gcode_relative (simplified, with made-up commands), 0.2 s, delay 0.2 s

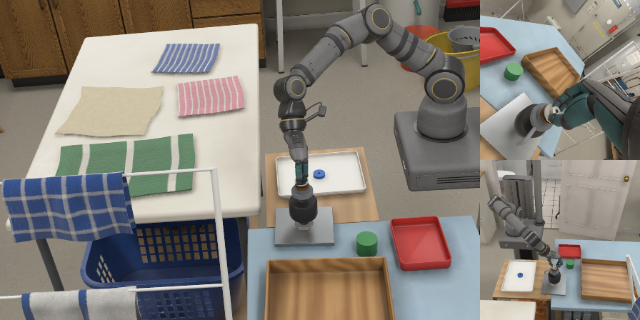R 461 309 171, 0 0 -100, -4 100 0, 13, tips 13 26 104, 17 50 105, 3 53 105. Base. Camera 467 1647 1221, 8 -80 -59, -99 -3 -10

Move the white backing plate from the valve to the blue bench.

G91 G1 X0.1 Y-0.6 Z5.4 A0.0 B0.0 C0.0 S9.2
